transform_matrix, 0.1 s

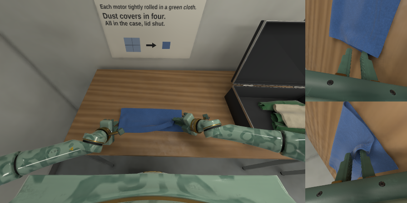R 408 -132 30, 49 56 -66, -43 -51 -75, 18. L 384 204 29, 67 -10 -74, -74 1 -67, 19. Base. Head 0 54. Camera 118 0 627, 58 0 -81, 0 -100 0
right matrix: 0.760 -0.425 0.492 0.408 -0.650 -0.511 0.562 -0.132 0.012 -0.747 -0.665 0.030; gripper: 0.018
left matrix: -0.075 -0.739 0.669 0.384 -0.995 0.007 -0.104 0.204 0.072 -0.674 -0.736 0.029; gripper: 0.019
base: 0.000 0.000 0.000
head: 0.002 0.949

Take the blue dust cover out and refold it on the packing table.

right matrix: 0.759 -0.427 0.491 0.409 -0.651 -0.511 0.562 -0.131 0.011 -0.746 -0.666 0.033
left matrix: -0.075 -0.739 0.670 0.385 -0.995 0.007 -0.104 0.205 0.072 -0.674 -0.735 0.030
